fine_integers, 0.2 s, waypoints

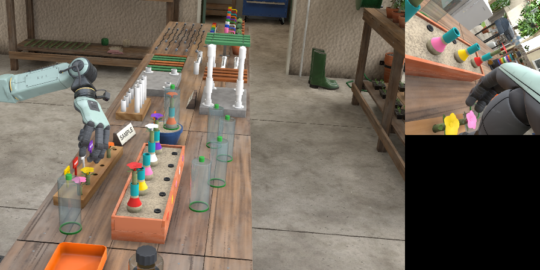R 591 -63 126, -14 -35 -93, 80 -59 10, 46, tips 19 24 149, 30 89 150, 8 89 150, -13 49 80. Base. Camera 1270 -1466 817, -22 90 -37, 97 25 5
59061,-6340,12636,25632,12661,-4097,4582,1885,2380,14886,3049,8857,15008,810,8888,14959,-1335,4862,7990,0,0,0

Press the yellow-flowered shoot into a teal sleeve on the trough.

58982,-6496,10673,25655,12624,-4077,4556,1898,2354,14888,3047,8863,15005,807,8895,14955,-1334,4860,7959,5,0,-1
